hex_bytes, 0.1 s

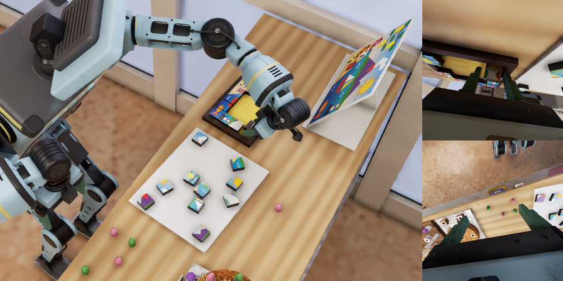R -291 1356 753, 0 100 0, 57 0 82, 110. L 201 1538 1146, -45 82 36, -62 0 -78, 49. Base. Camera 1579, 4 81 58, 100 -5 0

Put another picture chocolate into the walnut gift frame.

8008008008008008000007FE7FC80E800800800BC6800800800
